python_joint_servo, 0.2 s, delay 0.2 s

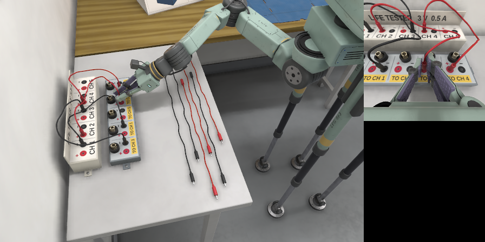R joints 64 98 -84 116 -128 57 62, 862 -20 63, 83 7 -56, 9 -100 0, 10. Torso joints 570. Base. Camera 728 667 772, -7 -61 -79, -99 12 0
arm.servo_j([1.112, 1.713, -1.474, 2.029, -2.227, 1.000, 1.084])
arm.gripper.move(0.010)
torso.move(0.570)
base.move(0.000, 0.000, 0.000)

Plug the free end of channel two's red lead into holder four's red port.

arm.servo_j([1.110, 1.700, -1.488, 2.028, -2.240, 0.997, 1.087])
arm.gripper.move(0.005)
